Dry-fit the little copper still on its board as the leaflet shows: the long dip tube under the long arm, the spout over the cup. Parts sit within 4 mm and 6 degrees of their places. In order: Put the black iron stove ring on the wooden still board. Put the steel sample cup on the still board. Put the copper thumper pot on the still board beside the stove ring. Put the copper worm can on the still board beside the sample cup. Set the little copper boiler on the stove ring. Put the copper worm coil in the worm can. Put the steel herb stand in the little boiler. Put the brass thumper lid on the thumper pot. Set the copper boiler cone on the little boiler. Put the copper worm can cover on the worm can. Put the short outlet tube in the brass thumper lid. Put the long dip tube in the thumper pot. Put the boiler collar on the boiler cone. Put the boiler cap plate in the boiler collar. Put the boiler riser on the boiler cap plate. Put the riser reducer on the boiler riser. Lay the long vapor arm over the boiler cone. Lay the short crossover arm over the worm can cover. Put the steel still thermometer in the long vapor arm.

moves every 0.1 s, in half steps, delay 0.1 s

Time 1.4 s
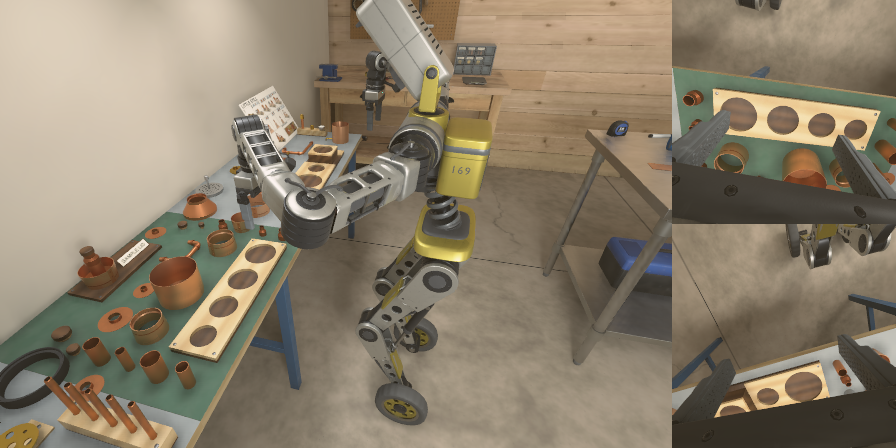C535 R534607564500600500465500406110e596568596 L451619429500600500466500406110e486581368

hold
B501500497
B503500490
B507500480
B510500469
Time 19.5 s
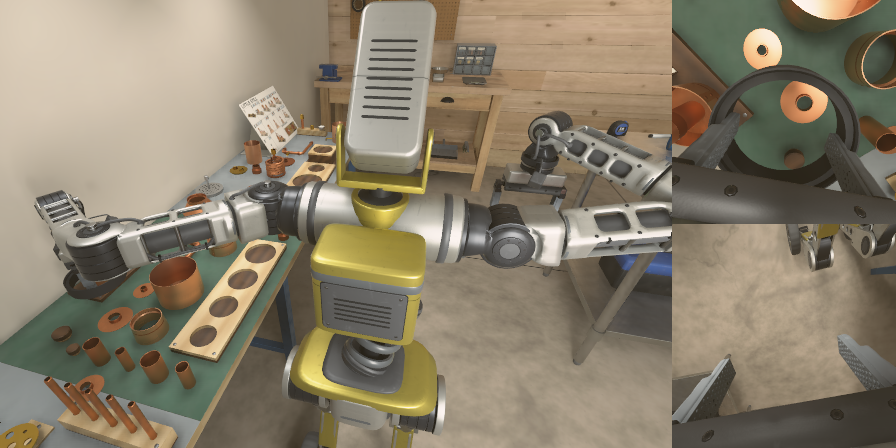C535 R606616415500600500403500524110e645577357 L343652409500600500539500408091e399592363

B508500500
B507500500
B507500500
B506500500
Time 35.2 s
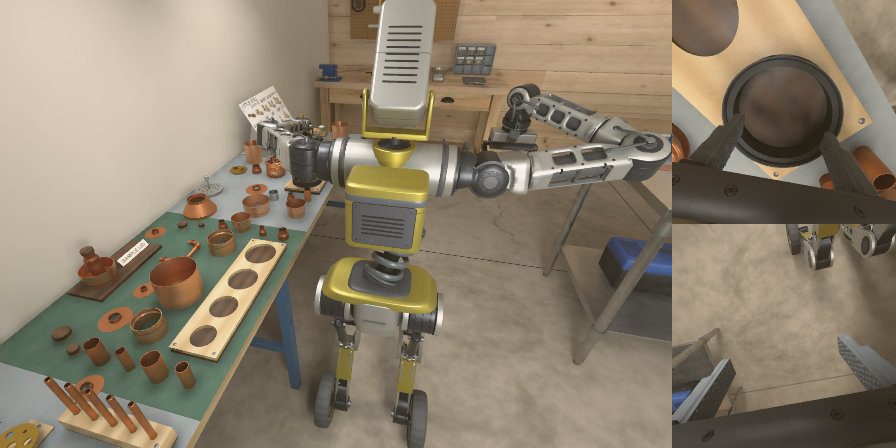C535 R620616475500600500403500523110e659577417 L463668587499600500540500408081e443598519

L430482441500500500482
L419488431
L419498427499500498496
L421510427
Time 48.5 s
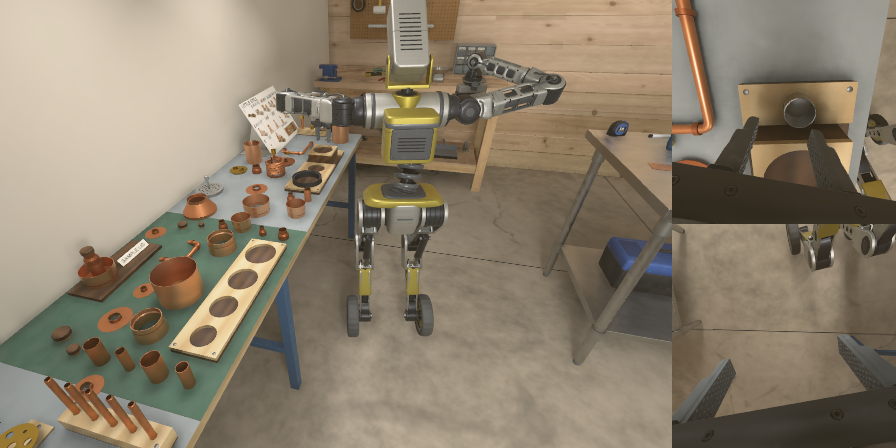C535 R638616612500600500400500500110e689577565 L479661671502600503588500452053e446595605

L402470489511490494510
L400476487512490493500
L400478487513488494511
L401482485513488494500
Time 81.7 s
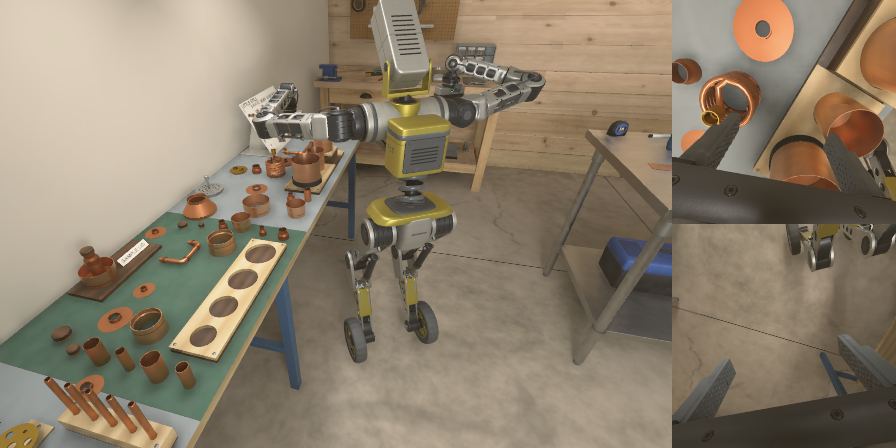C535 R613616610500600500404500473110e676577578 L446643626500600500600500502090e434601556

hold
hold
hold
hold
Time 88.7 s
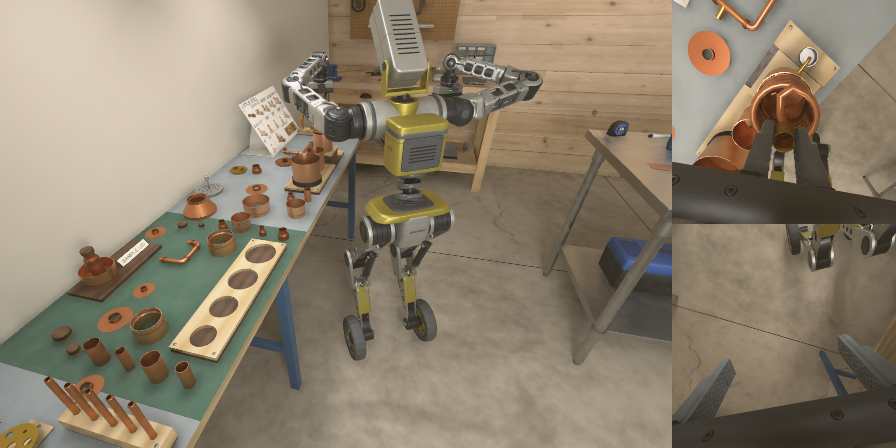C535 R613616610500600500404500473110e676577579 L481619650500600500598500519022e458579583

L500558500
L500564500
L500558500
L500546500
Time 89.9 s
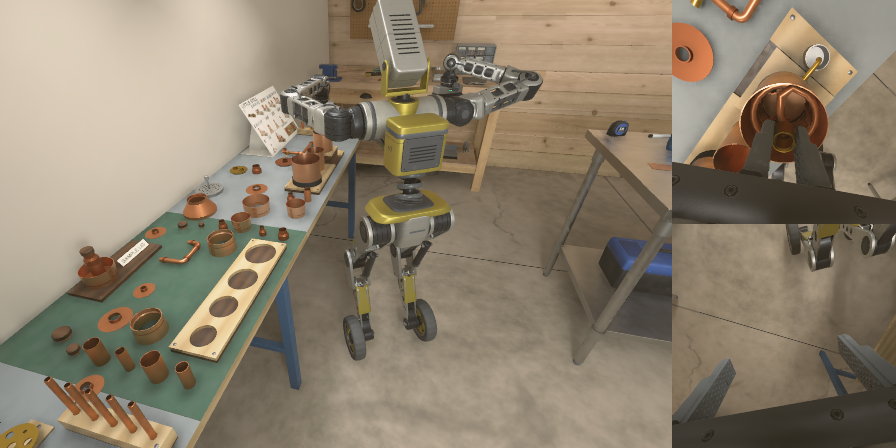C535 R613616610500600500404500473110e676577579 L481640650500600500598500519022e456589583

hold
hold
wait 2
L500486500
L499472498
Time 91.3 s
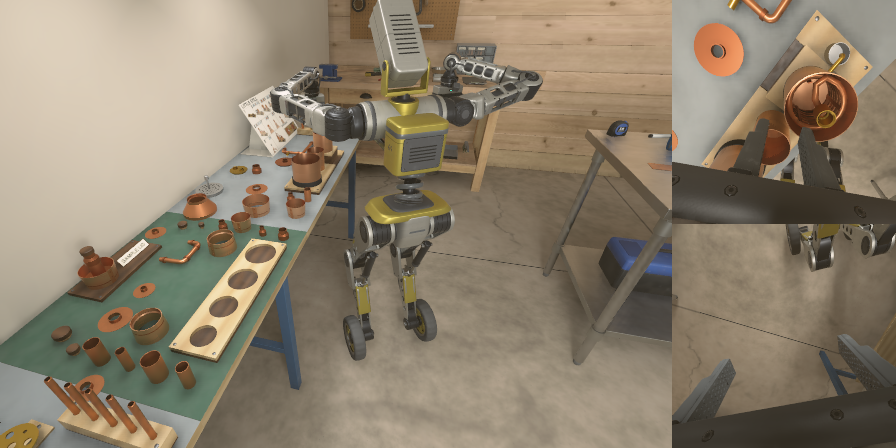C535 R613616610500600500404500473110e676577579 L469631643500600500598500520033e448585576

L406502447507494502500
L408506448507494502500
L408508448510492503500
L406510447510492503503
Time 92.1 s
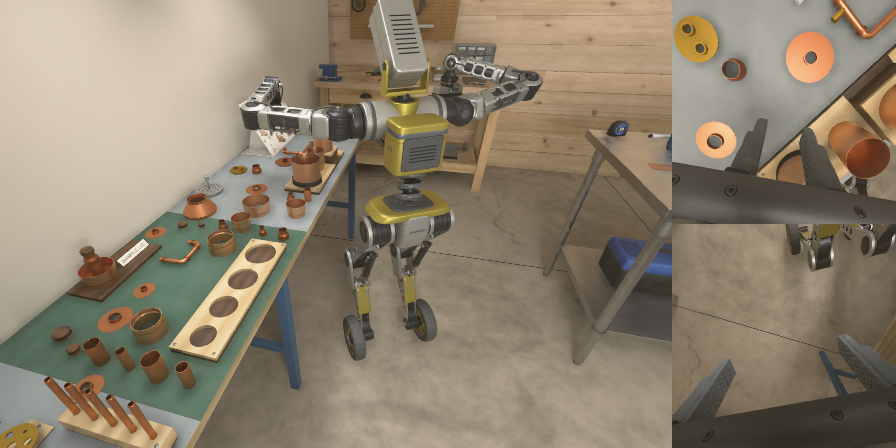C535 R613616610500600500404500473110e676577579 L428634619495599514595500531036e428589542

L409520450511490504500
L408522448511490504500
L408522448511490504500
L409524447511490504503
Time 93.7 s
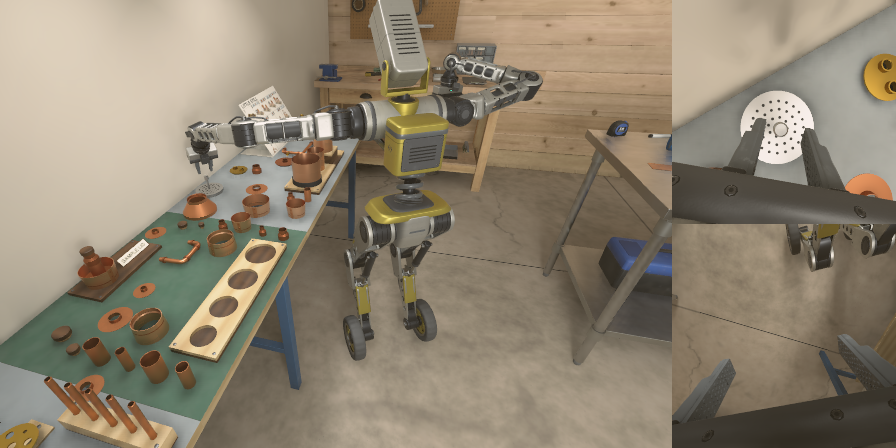C535 R613616610500600500404500473110e676577579 L357658577478591536585500552039e426595514

hold
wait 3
L501500502
L501502502
hold
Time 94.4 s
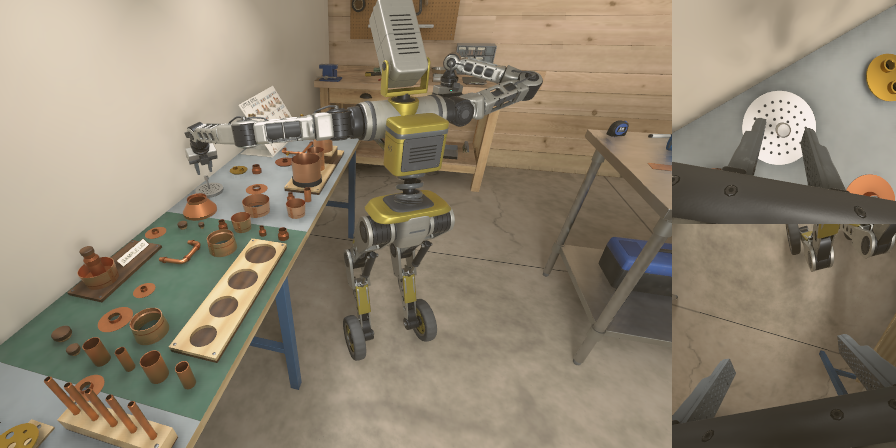C535 R613616610500600500404500473110e676577579 L357658577478591536585500552039e426595514

hold
hold
L500520503
L500538503
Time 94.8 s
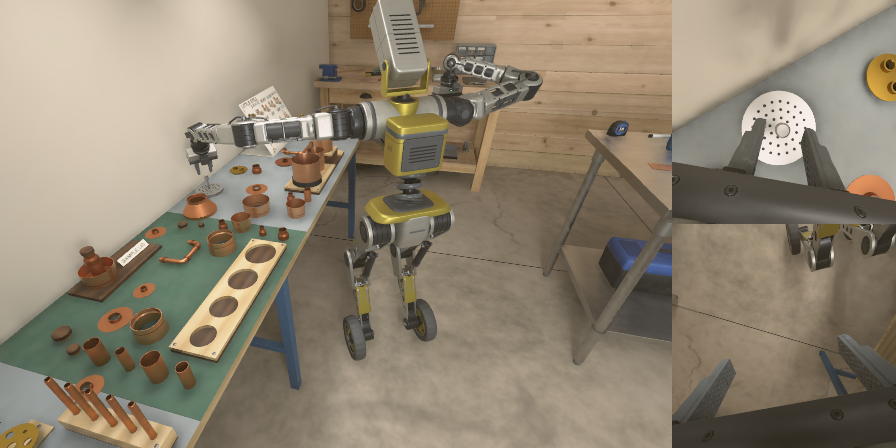C535 R613616610500600500404500473110e676577579 L357660577478591536585500552039e426596515

L500540503
L500530500
L500516500
hold
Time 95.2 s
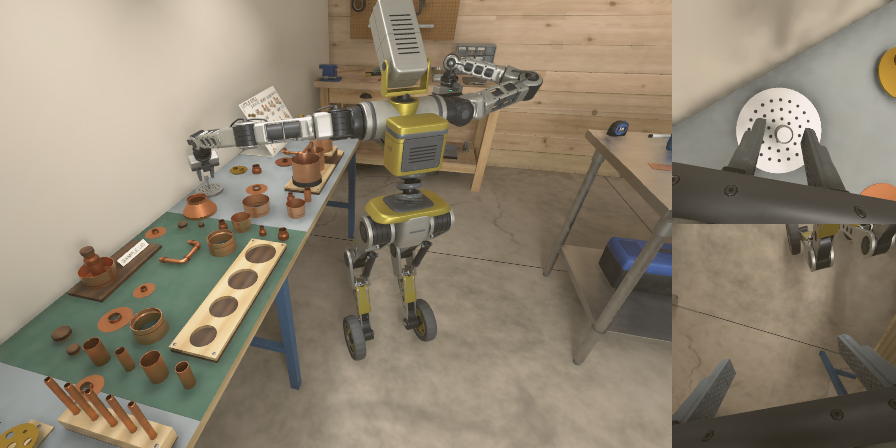C535 R613616610500600500404500473110e676577579 L357666577478591536585500552039e426598517

hold
L500500500500498500467
hold
hold
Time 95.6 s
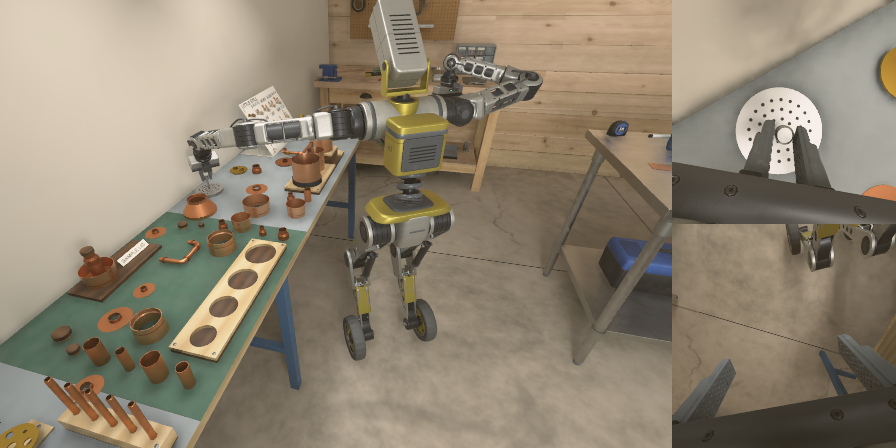C535 R613616610500600500404500473110e676577579 L357667577478591536585500553017e426598517

hold
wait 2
L507480502500504500500
L518460503500506500500
L545444508501512502500
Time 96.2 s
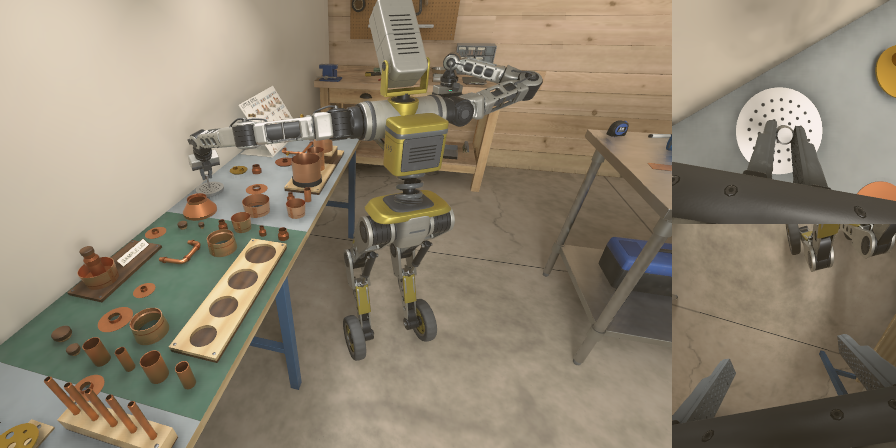C535 R613616610500600500404500473110e675577579 L359663578478591536586500551017e426596515

L574438513502520499500
L592438516502526499500
L599444515500530500500
L604448514500534500500
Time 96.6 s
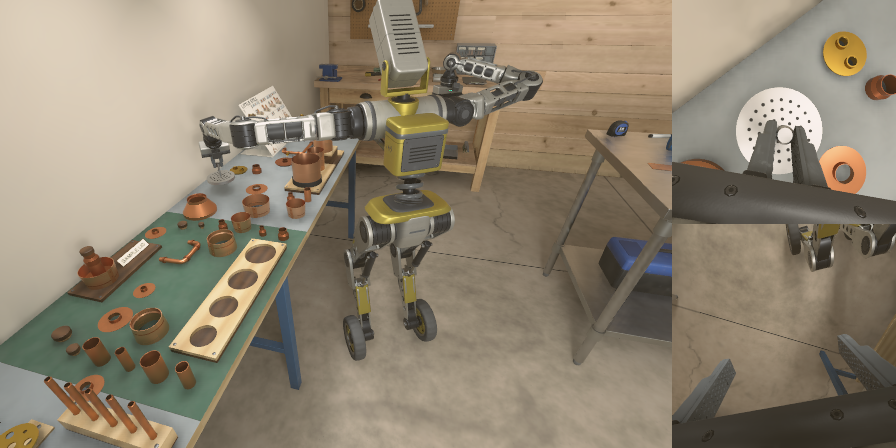C535 R613616610500600500404500473110e675577579 L375651580484591539593500537017e428592505

L604450514502538499500
L602454513502538499500
L601456511500538500500
L603458510499540498500e506502482
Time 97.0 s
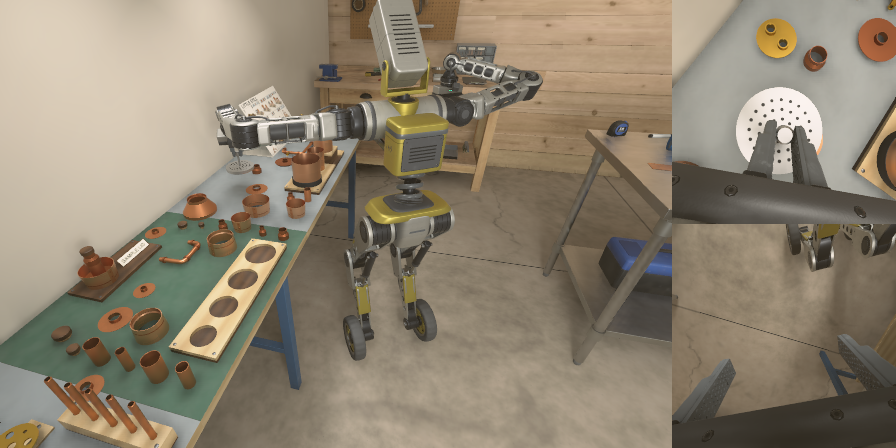C535 R613616610500600500404500473110e675577579 L400640583496591542600501507017e431588494

L602462509500540497500
L602466509502540499500
L603468507500540500500
L607470509500538500500
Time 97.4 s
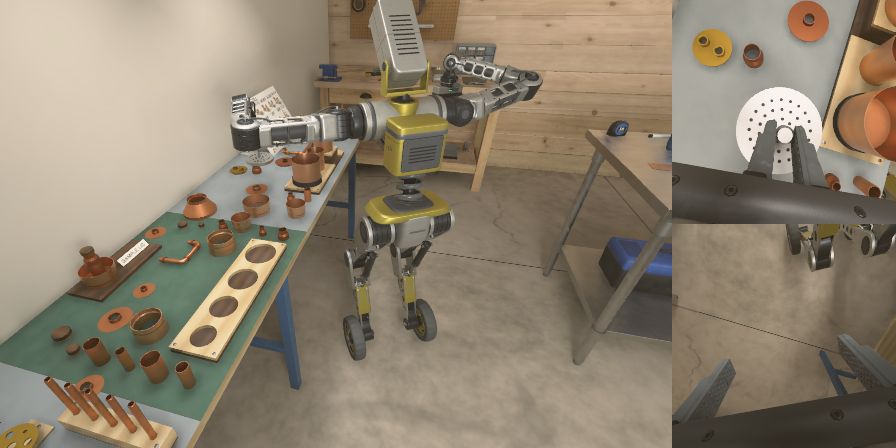C535 R613616610500600500404500473110e675577579 L422632585509591541597501477017e432589492

L611474508502538499500
L613482507502536499500
L614490509499534498500
L610504509499530498500
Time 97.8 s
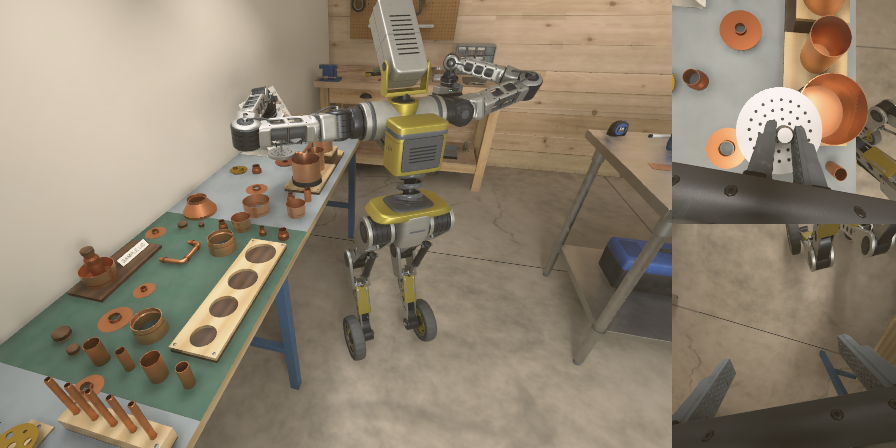C535 R613616610500600500404500473110e675577579 L443629587519591538589501455017e432589494

L600514510500526500500
L577520507502518499500
L552520504500510497500
L527512502
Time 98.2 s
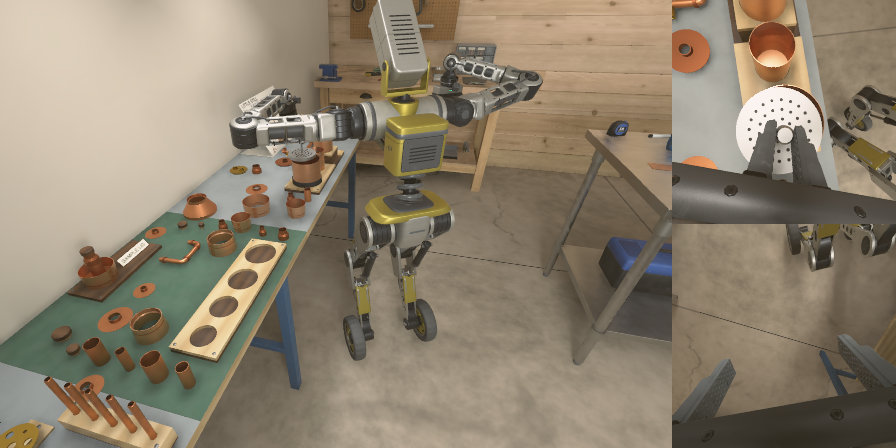C535 R613616610500600500404500473110e675577579 L463632589525591534580500440017e429590501

L508502501500502500500
hold
hold
hold
hold
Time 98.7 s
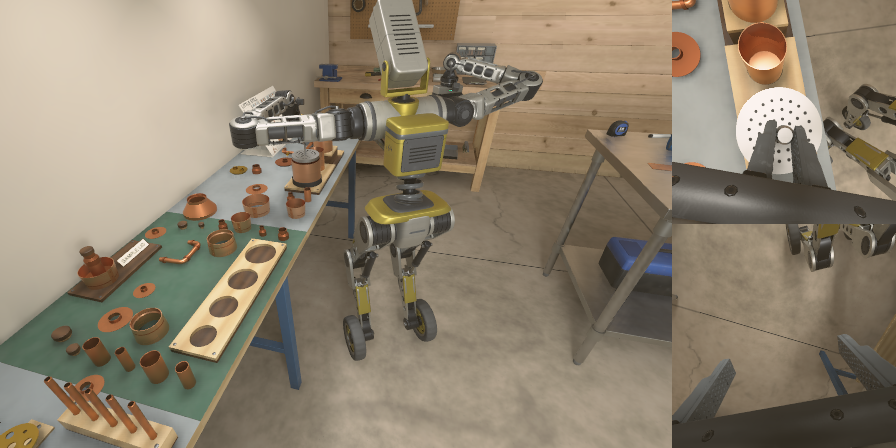C535 R613616610500600500404500473110e675577579 L465633589526591534579500439017e428590502

L498508501
L498516501
L498520501
L500524500
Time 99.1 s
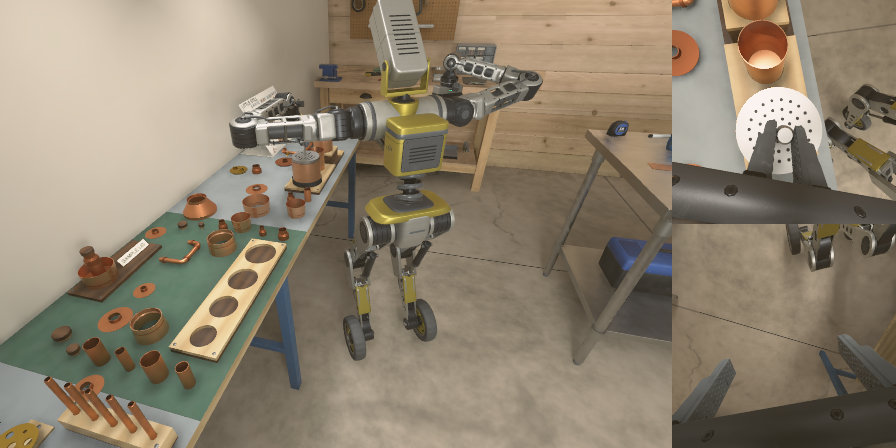C535 R613616610500600500404500473110e675577579 L465636589526591534579500439017e428590502

L500532500
L500540500
L500552500
L500560500
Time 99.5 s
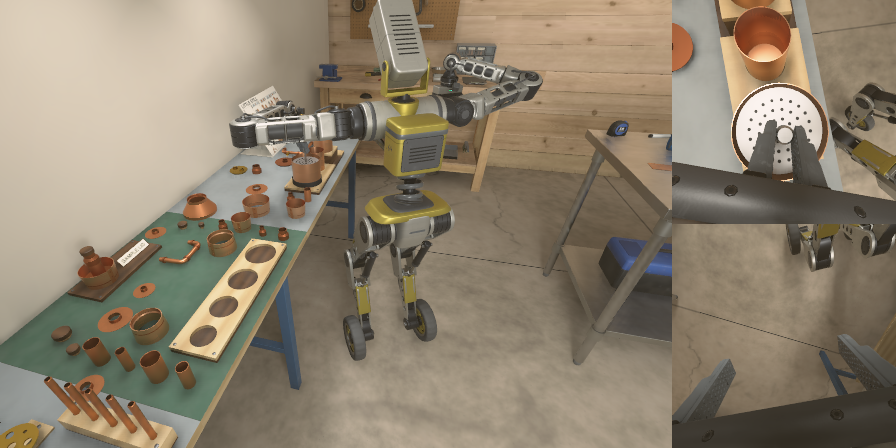C535 R613616610500600500404500473110e675577579 L465646589526591534579500439017e428591502

L500554500
L500542500
L499530498
L499522498
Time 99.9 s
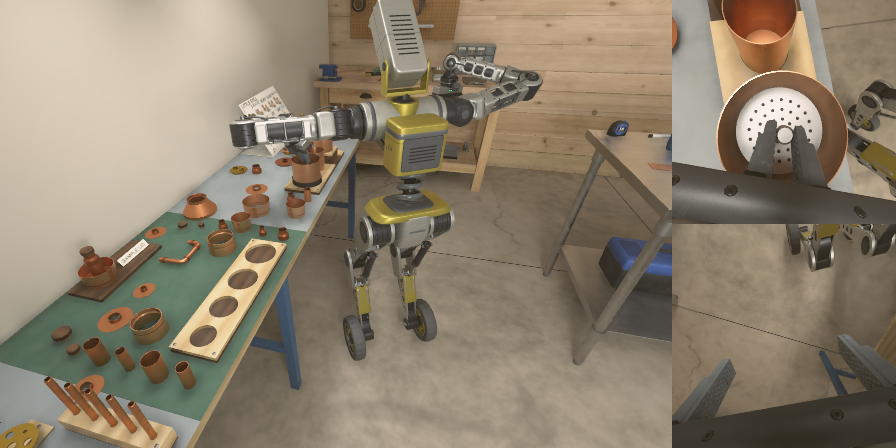C535 R613616610500600500404500473110e675577579 L465656589526591534579500439017e428592504

hold
L500502500
hold
hold
L500498500
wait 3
L500500500500500500511
hold
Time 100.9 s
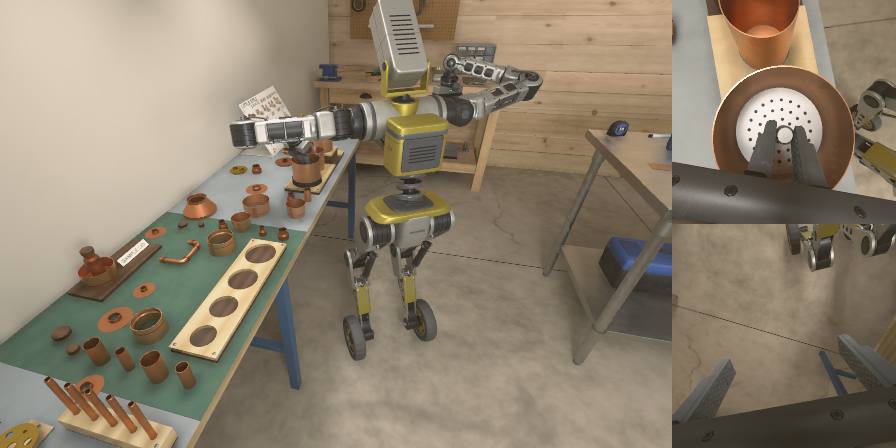C535 R613616610500600500404500473110e675577579 L465657589526591534579500439017e428592504

hold
hold
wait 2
L500490500
L502482499
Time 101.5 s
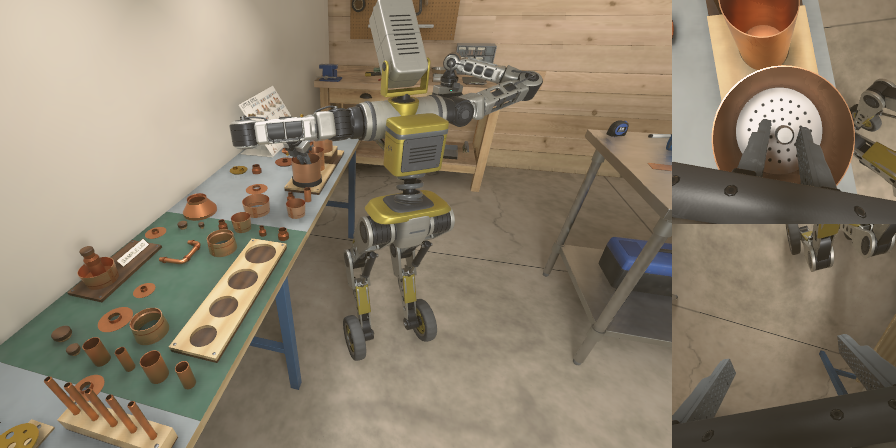C535 R613616610500600500404500473110e675577579 L465657589526591534579500439028e428592504

L502478499
L500478500
L500478500
L500478500
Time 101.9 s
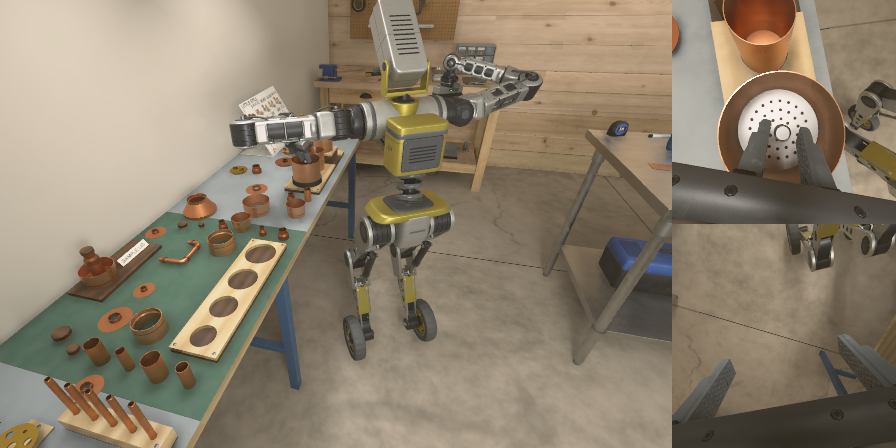C535 R613616610500600500404500473110e675577579 L465653589526591534580500439028e428591503

L498480501
L497480502
L491484505500498500500
L482488507500494500500
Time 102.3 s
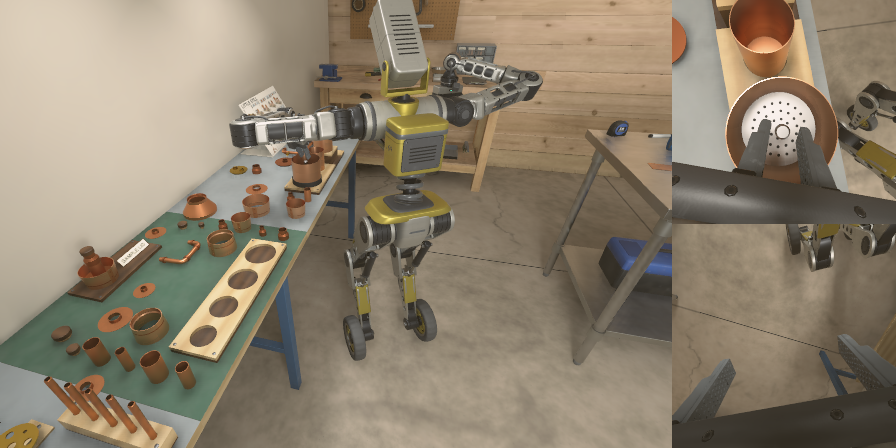C535 R613616610500600500404500473110e675577579 L465648589526591534579500439028e428591503

L466486515500492500500
L451484522500488500505
L429488533500478500500
L410494541500470500514
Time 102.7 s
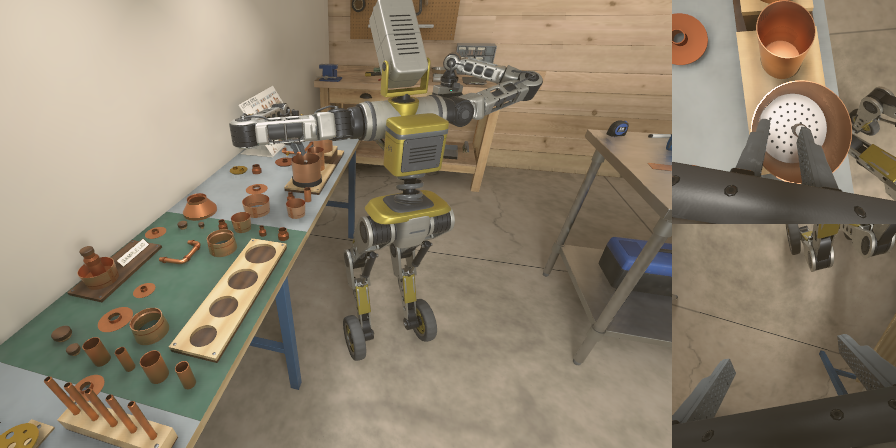C535 R613616610500600500404500473110e675577579 L455644593523591536584500446033e428591504

L404504543500466500500
L406512542500464500515
L410518541500464500500
L415522537501464502514
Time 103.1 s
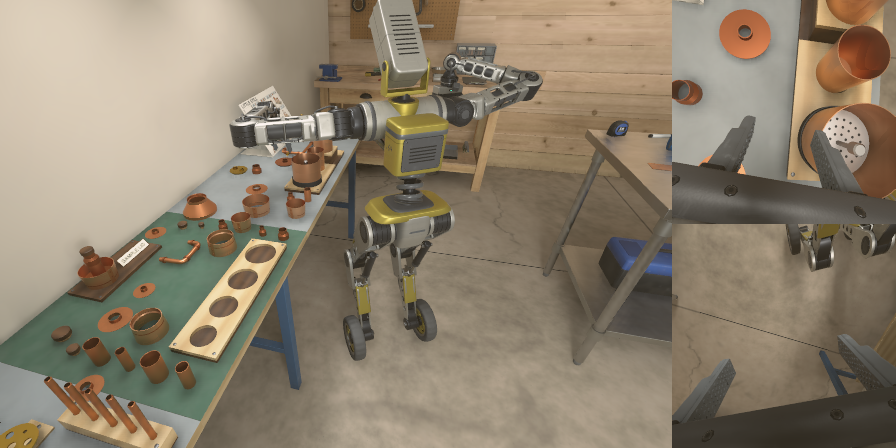C535 R613616610500600500404500473110e675577579 L437645601515591540594499467062e427593508

L418526535501462502500
L421528535498462501514
L421530535498462501500
L422532534501464502511
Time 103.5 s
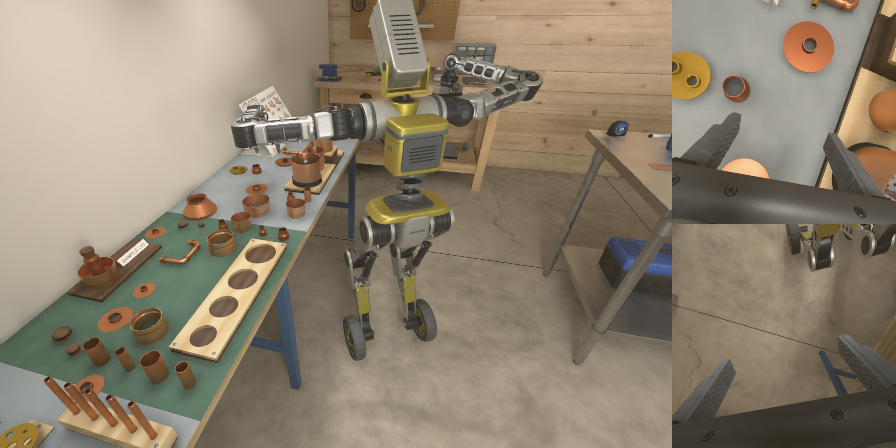C535 R613616610500600500404500473110e675577579 L417651610502591542600499498090e426597517

L419534534501464502500
L418538535501462502500e501516556
L416542536501462502500
L412544537501464502500
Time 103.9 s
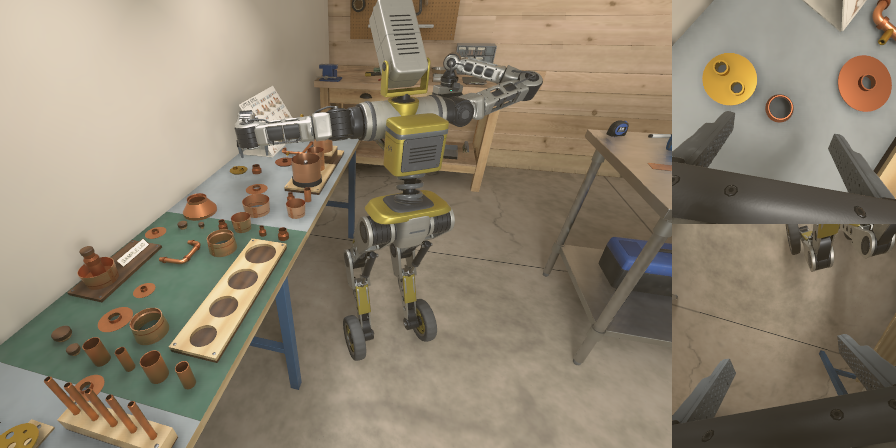C535 R613616610500600500404500473110e675577579 L401658617491591541598499522101e426600526

L415548537500468500500
L422548534498474501500
L442542526500482503500
L463532517501488502500
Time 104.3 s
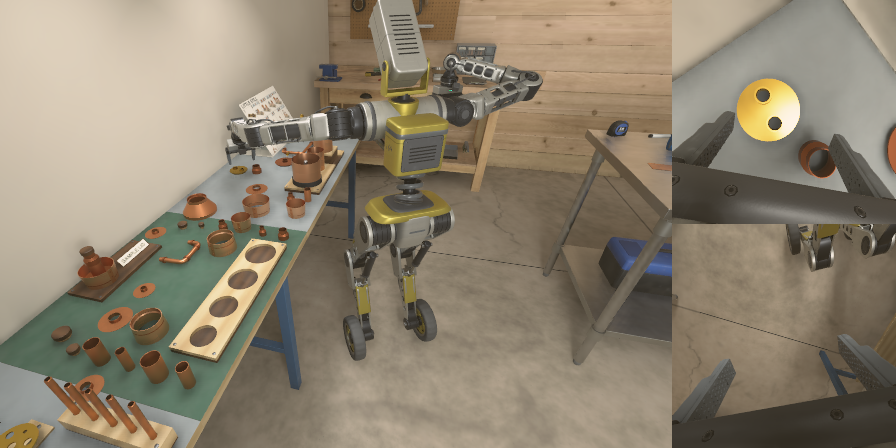C535 R613616610500600500404500473110e675577579 L381670625481591537589500546101e431608547

L481518508501494502500
hold
hold
hold
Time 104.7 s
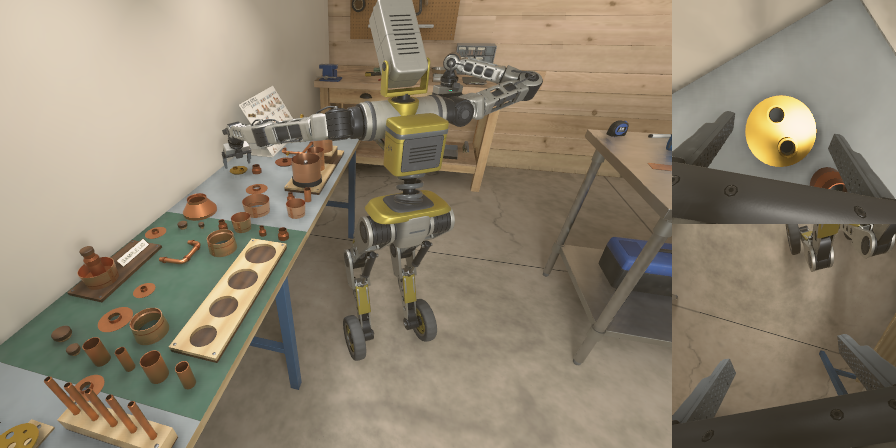C535 R613616610500600500404500473110e675577579 L378673627479591537587500550101e433609551

L498518501
L498536501
L501536502
L500526500
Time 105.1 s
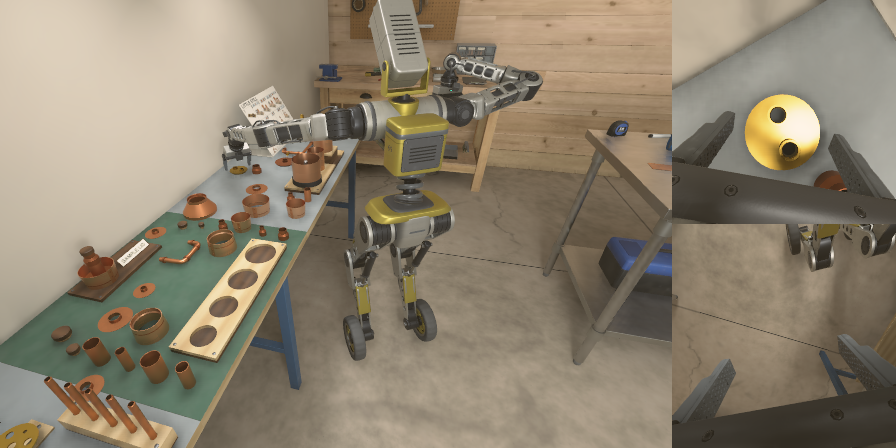C535 R613616610500600500404500473110e675577579 L377678627479591537587500550101e435611554

L500514500
hold
hold
L500500500500500500469
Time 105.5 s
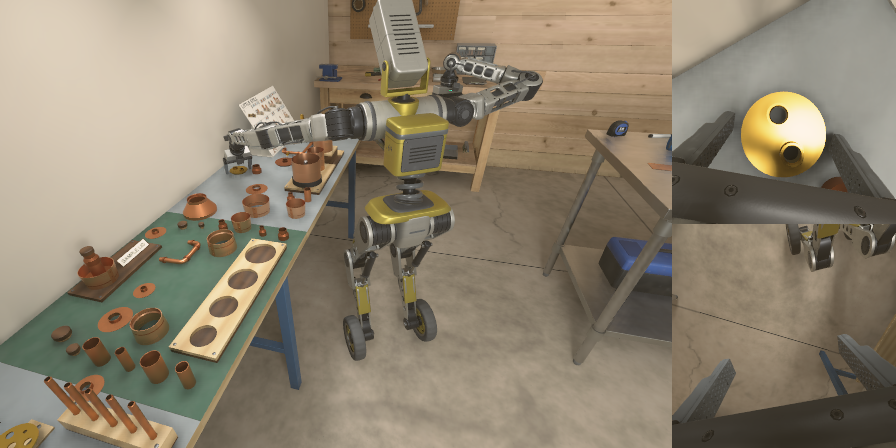C535 R613616610500600500404500473110e675577579 L377681627479591537587500550101e436612555

hold
hold
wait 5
L500500503
hold
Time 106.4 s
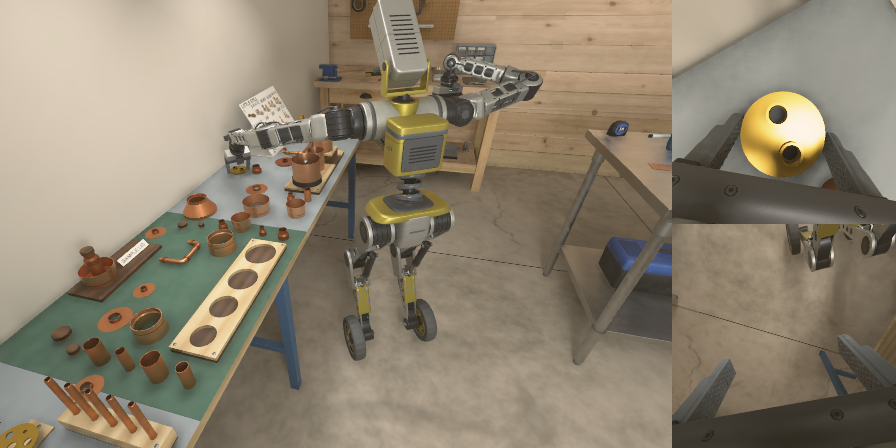C535 R613616610500600500404500473110e675577579 L377681627479591537587500550085e436612555

hold
hold
L506470501500504500500
L517440502500510500500
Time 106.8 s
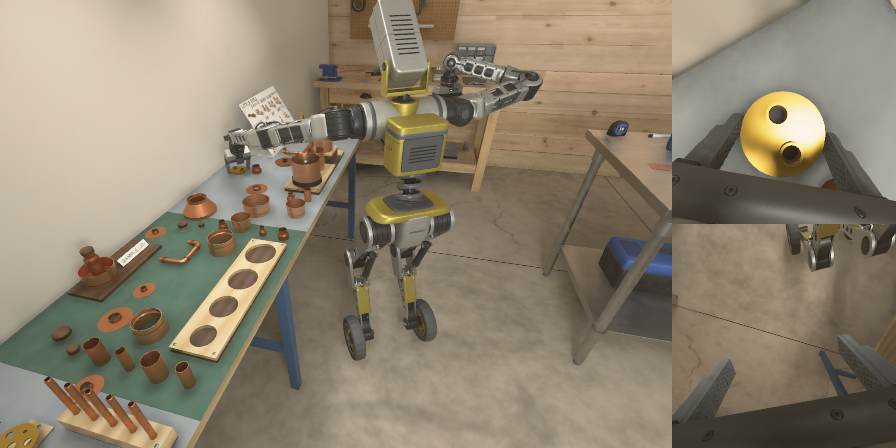C535 R613616610500600500404500473110e675577579 L377681627479591537587500550085e436612555

L541426503500518500500
L572432504500526500500
L591442504500534500500
L597454502500538500500
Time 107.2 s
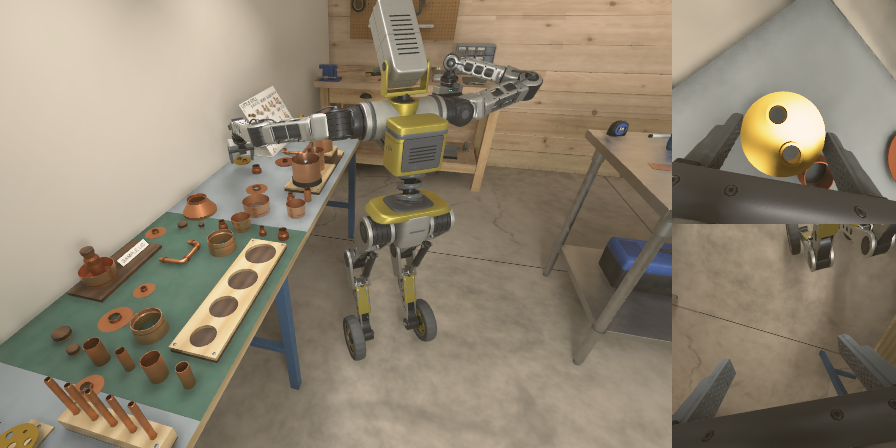C535 R613616610500600500404500473110e675577579 L389665628485591539594501535085e429605541

L595462504500538500500
L591466502499538498500
L587470500500538497500
L586470498502538499500
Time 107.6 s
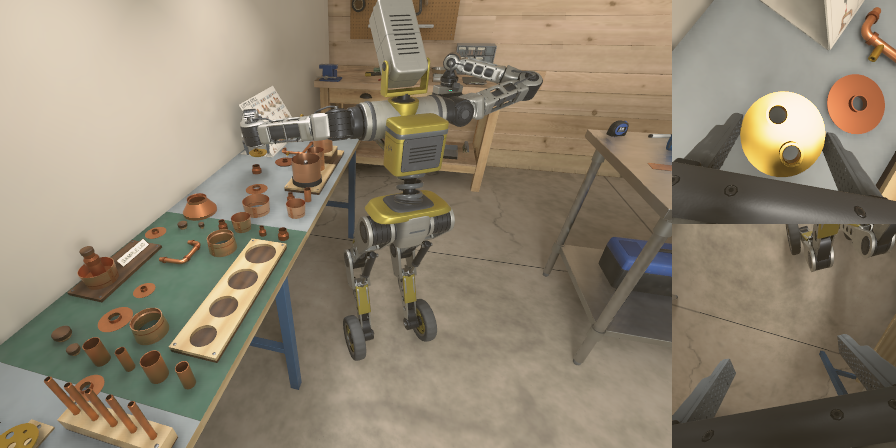C535 R613616610500600500404500473110e675577579 L409657628496591542600501507085e427602535

L584472497500538500500
L584472497500538500500
L583474495499538498500
L583474492499538498500
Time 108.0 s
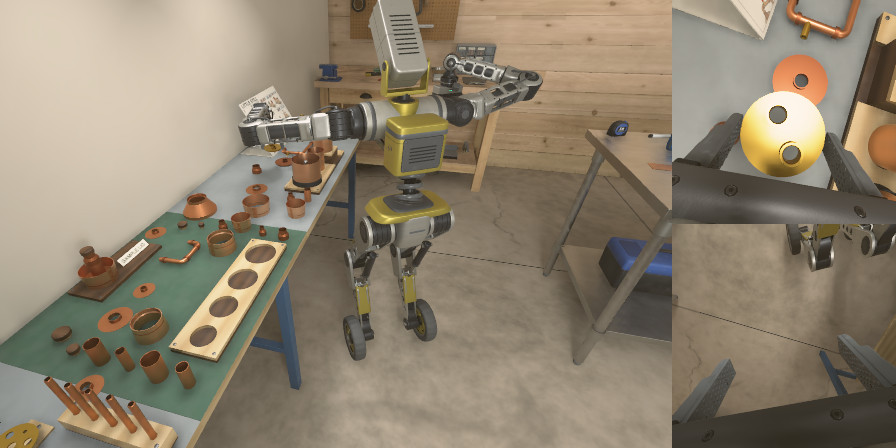C535 R613616610500600500404500473110e675577579 L426652628507591542598501482085e427601533

L588476491502538499500
L592480490500538500500e501494507
L598486488499538498500e501492514
L604492489500536500500
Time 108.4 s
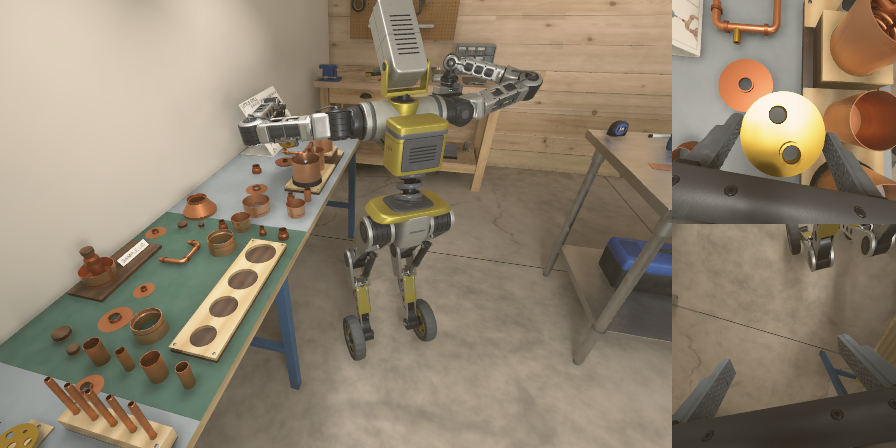C535 R613615610500600500404500473110e675577579 L448647626520591537587500451085e427600534

L604504489500534500500
L597516489499528498500
L575522491499520498500
L551520493502514499500
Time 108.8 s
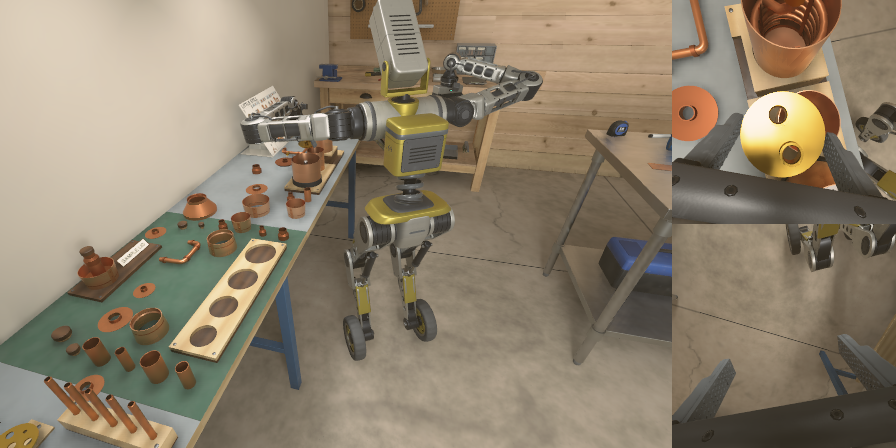C535 R613616610500600500404500473110e675577579 L469649623528591530573500432085e428602540

L525512496
L507504499
hold
hold
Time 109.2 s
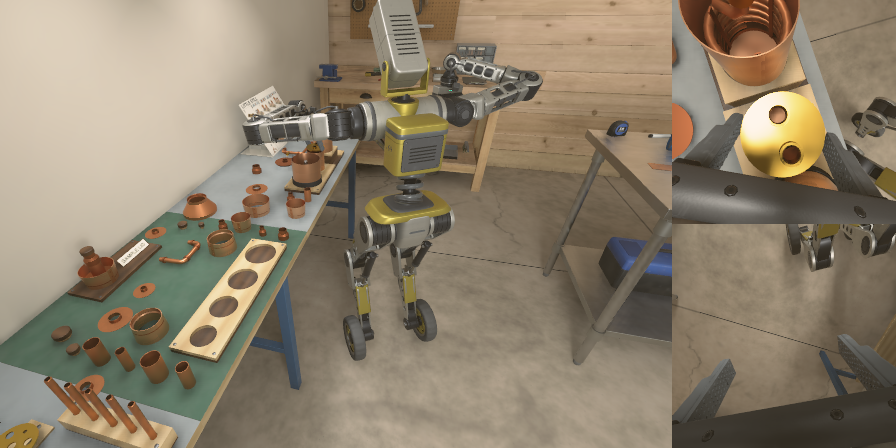C535 R613616610500600500404500473110e675577579 L474651623530591530570500429085e428603540

hold
L498502497
L496504495
L498506497500502500500
L499506498
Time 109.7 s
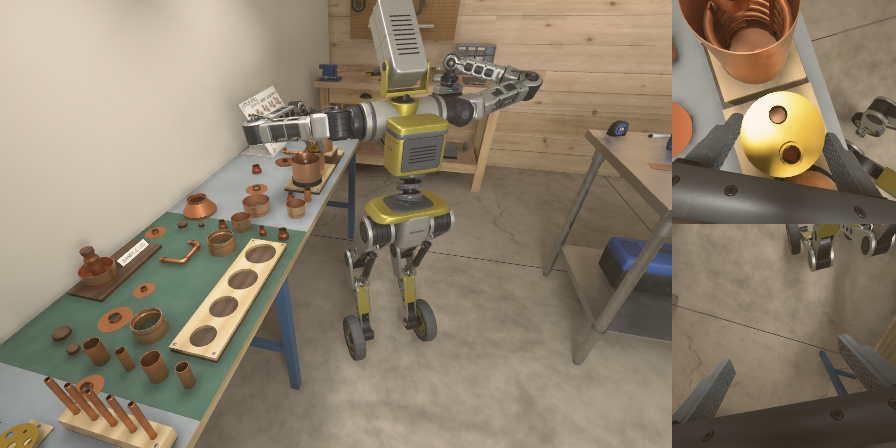C535 R613616610500600500404500473110e675577579 L474652622530591530570500429085e428603540

L500508500
L500508500
L500508500
L500506500
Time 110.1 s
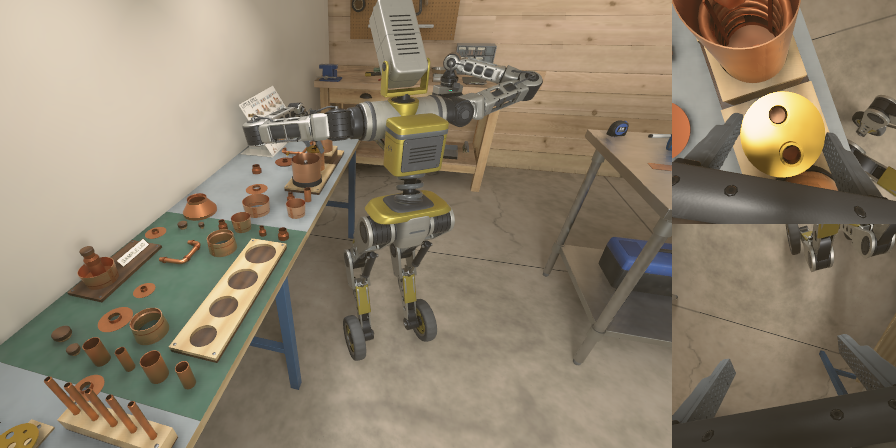C535 R613616610500600500404500473110e675577579 L474654622530591530570500428085e428604540

L500504500
hold
hold
L500502500500500500511
hold
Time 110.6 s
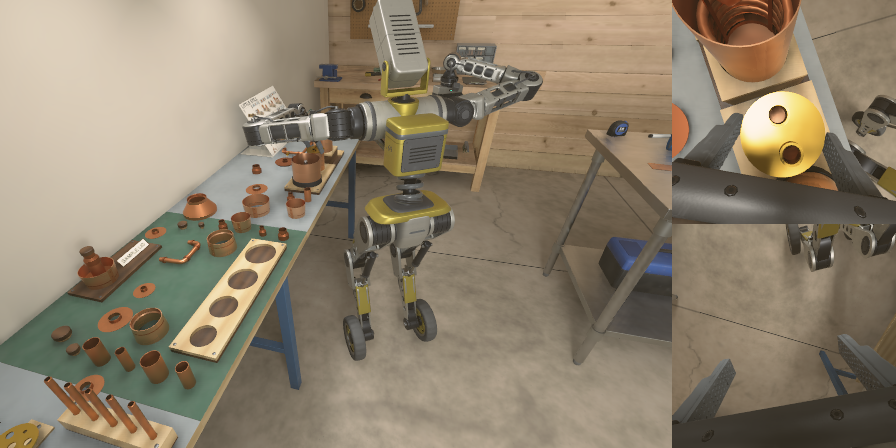C535 R613616610500600500404500473110e675577579 L474654622530591529570500428085e428604540

hold
hold
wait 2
L500478500
L498456497
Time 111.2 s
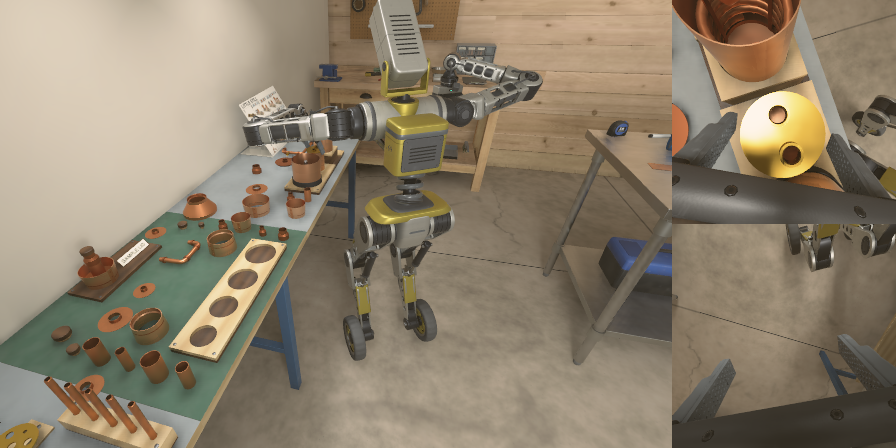C535 R613616610500600500404500473110e675577579 L474654622530591529570500428096e428604540

L480456485
L461468470
L438478455
L423484442498498501500
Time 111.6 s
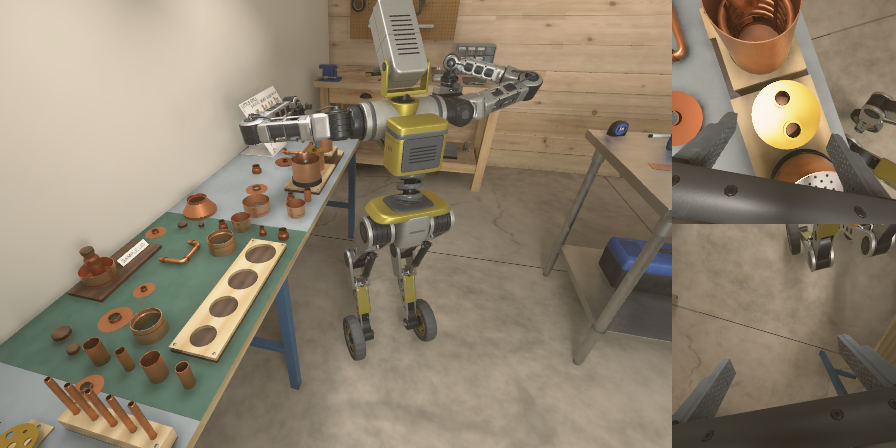C535 R613616610500600500404500473110e675577579 L468646618530591530570500428096e427601535

L415490435497498502500
L412494435495496504500
L411496433493494508500
L411498433493494508500
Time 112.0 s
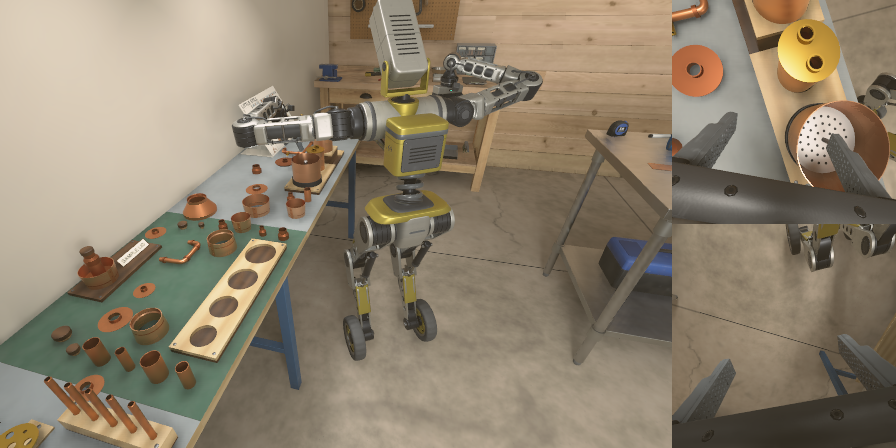C535 R613616610500600500404500473110e675577579 L446643601526592528572500431096e426595514

L412502435492494506500
L410504436491494507500
L409508434489494509500
L411510433489492509497
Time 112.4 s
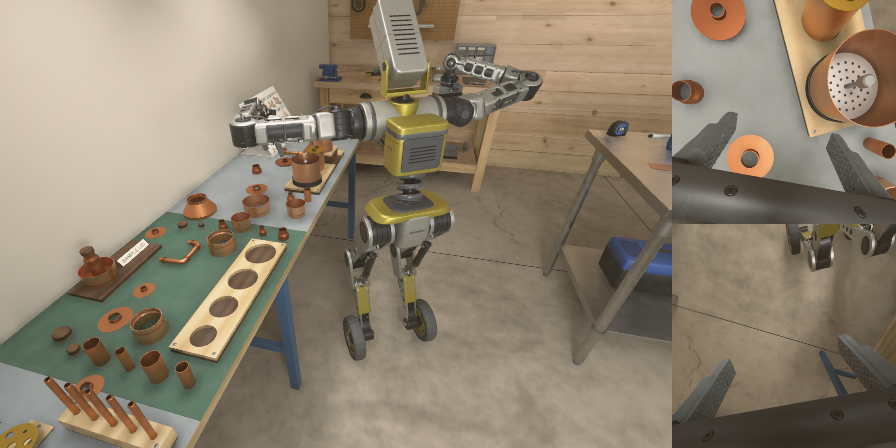C535 R613616610500600500404500473110e675577579 L429644589521595524575500433096e428592505

L411512433489492509500
L411512433490492510500
L412514435489492509500
L414516433489492509500e503502485
